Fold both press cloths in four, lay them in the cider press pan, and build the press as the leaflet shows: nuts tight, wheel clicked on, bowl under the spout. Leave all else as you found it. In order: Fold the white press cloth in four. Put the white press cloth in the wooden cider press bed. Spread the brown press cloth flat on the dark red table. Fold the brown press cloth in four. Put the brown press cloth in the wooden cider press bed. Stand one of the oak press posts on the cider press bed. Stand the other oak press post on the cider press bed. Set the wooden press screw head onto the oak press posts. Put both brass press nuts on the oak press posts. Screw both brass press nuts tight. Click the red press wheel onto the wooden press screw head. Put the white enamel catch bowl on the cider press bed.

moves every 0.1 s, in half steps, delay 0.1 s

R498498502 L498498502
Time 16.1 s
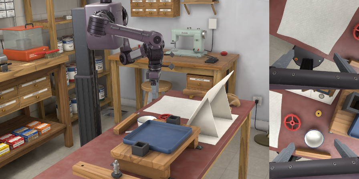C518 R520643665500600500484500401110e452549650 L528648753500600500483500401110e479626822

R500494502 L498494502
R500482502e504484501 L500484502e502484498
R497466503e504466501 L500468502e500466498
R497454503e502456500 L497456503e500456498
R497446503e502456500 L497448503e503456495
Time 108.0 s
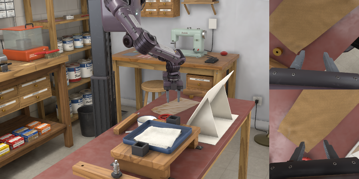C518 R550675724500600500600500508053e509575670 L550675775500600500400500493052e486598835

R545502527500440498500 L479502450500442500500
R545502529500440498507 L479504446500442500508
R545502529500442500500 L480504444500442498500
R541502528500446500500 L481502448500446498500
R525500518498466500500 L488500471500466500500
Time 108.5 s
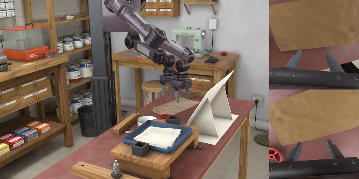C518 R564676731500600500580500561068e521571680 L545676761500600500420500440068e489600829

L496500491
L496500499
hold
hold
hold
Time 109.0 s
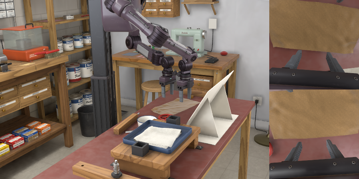C518 R567676733500600499570501572068e524570684 L543676757500600500430500428068e490600827

R497526505 L502526502
R494552509500502500500 L501552504500502500500
R491558510 L501556506
R494550507500502498500 L501550504498502500500
R495538505 L500538502
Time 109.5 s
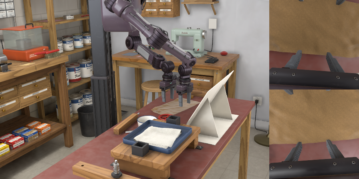C518 R567685734500600499570501571068e524574690 L544685757500600500430500429068e490600824

R498526502 L498526502
R498512500 L498512500
hold
hold
R498504500500500500490 L498504502500500500490
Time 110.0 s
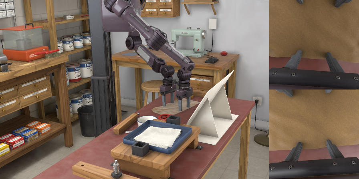C518 R567691735501600500571500571068e523576693 L544691757500600499429500429068e491600822

R496504499500500500490 L498504502500500500490
R496504499500500500490 L498504502500500500490
hold
R498504500500500500490
R498504498500500500490 L498504502502500500490
R498504498500500500490 L498504502502500500490
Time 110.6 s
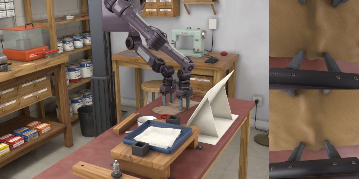C518 R566691735501600499571500571058e523576693 L544691757501600499429500429059e491600822

L497504503500500500490
L497504503500500500490
L497504503502500500490
R496504499500500500490 L498504502502500500490
R496504499500500500490 L497504503500500500490
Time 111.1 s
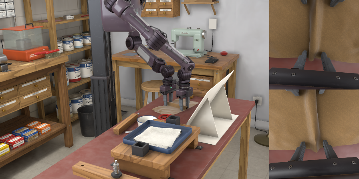C518 R567691735501600499571500571048e523576693 L544691757500600500429500430039e491600822

R496504499500500500490 L497504503500500500490
R496504499500500500490 L497504503500500500490
R496504499500500500490 L497504503500500500490
R496504499500500500490 L497504503502500500490
R498504500500500500490 L499504504502500500491
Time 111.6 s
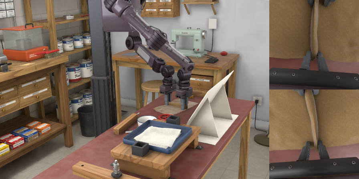C518 R566691735501600500570500571019e523576693 L544691757501600499429500430017e491600822

R498504500500500502490 L499504504502500500495
R498504500500500502490
hold
hold
R496504499500502500494
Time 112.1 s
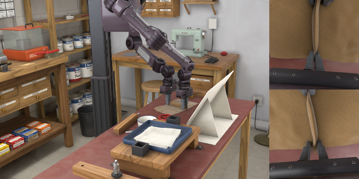C518 R567691735500600499570500571011e523576694 L544691757500600500429500430003e491600822

R498504500500502500495
R498504500500500500495
R498504500500500500495
hold
hold
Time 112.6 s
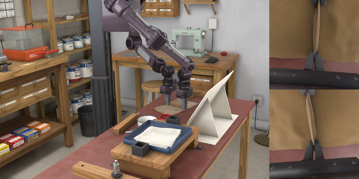C518 R567691735500600500571500571005e523576694 L544691757500600500429500430003e491600822

hold
R496506499500500500490
hold
hold
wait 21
R495478497 L498476502
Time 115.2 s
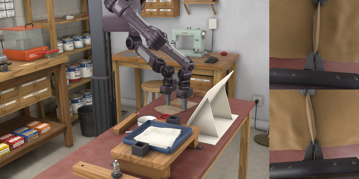C518 R567691735500600500571500571003e523576694 L544691757500600500429500430003e491600822

R494448499 L500446502
R496428499502504498500 L502426500500502498500
R492422498505508497500 L502422502503506495500
R493414494508510494500e491470439 L506414501508510492500
R495410493509514490500e486468435 L512410501510514490500
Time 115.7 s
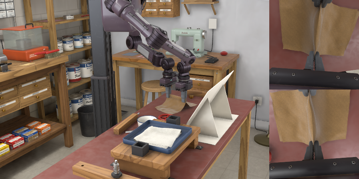C518 R566677734502600501573498568003e522572683 L545677757502600501427502431003e492600828

R503414488507522487500 L523416497509522488500
R508422481506530485500 L537424492507530485500
R514430474506536483500 L549430484506536483500
R519436471506540483500 L556434480504540482500
R519436470504542482500 L560436479504542482500
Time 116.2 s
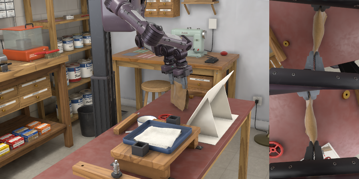C518 R567655730516599506585483549003e516565666 L553654755517598506415518451003e508599835

R520436468504542482500 L563438477504542482500
R520438468504542482500 L561438477504542482500
R520438468503542480500 L561436477504540482500
R520436468503542480500 L561436477503540480500
R518436467504540482500 L559436476503542480500
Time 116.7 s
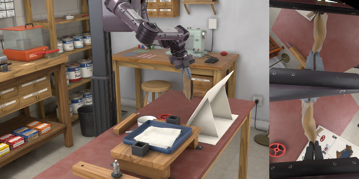C518 R573637721534594500593466511003e509561658 L570637749534594500407534489003e519597833

R518436467504540482500 L561436477504542482500
R517440471502538482500 L556438478504538482500
R510464482500524490500 L532462487503522488500
R503488497 L509488496
R500498502500502500500
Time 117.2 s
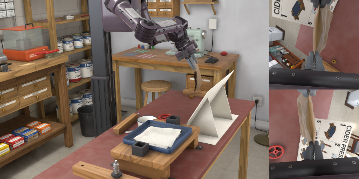C518 R578622712546588489586453479003e509559656 L585622743547588489415548521003e525595830

L497500503498500500500
hold
hold
hold
R498498502 B500498499
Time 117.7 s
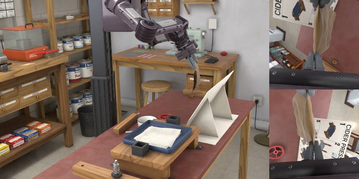C518 R578622712546588489586453479003e509559656 L585622743547588488415548521003e525595830

B499494498
B498487496
B497479493
R495498495500500498500 B497471489
B496465487
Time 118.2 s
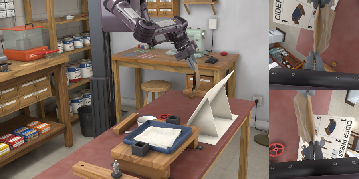C518 R576622707545588488585453478003e505559650 L583622737546588487415548522003e523595824

B494459485
B493453484
B493449482
B493446480
B492443479
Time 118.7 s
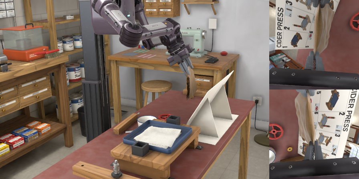C518 R562622678545588485584452473003e489559626 L571622707546588485417548527003e517595799

B491440479
B491439478
B491439478
B492439478
B492440479
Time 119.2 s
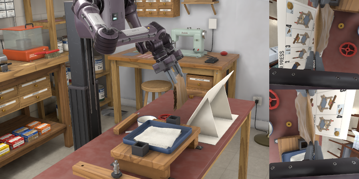C518 R541622639544588481581452466003e463559594 L552622668544588481419548534003e506595764

B492443480
B492447481
B493451482
B494456484
R501498506 B495461486
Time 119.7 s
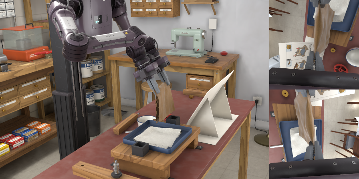C518 R518622605542588478578452460003e437559566 L532622633543588478422548540003e493595732

B496467488
B497474490
B498481493
B498488496
hold
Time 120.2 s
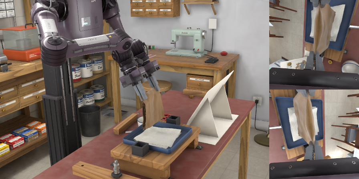C518 R504622587542588476576452456003e422559552 L519622614542588476424548543003e485595715

hold
hold
hold
hold
hold
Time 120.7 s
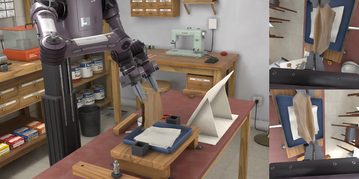C518 R504622587541588476576452456003e421559551 L519622614542588476424548543003e484595714

hold
hold
hold
hold
hold
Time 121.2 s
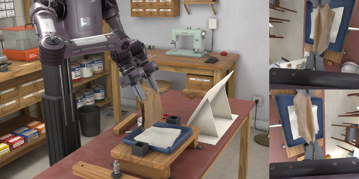C518 R503622586541588476576452456003e421559551 L518622613542588476424548543003e485595714

R527500480502500502500 L528502478502500502500
R557502456505500507500 L558504454505500507500
R572502445506502508500 L571504442506502510500
R570502446505502507500 L571504442505502507500
R567500450503500507500 L567502448503502507500
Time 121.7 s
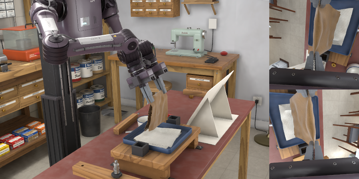C518 R514623578537590478578457455003e426557552 L529623605537590478422543545003e483595701

R562502455503500505500 L564504453503502507500
R544514467503502505500 L547516464503502505500
R527530480 L530530478502500502500
R507546495500500500500 L510546494
R488554508 L488554508
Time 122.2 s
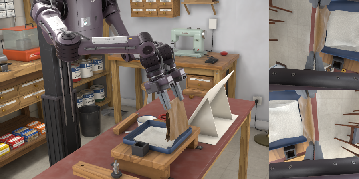C518 R529627566532593481580463453003e435556556 L544628593532593481420537547003e488588685

R471554518498500498500 L471554520497500497500
R459548526497500495500 L461548526497500495500
R454544531495500493500 L456544529497500493500
R454542529495500493500 L456544529495500493500
R454542529495500493500e467510492 L454544529495502493500
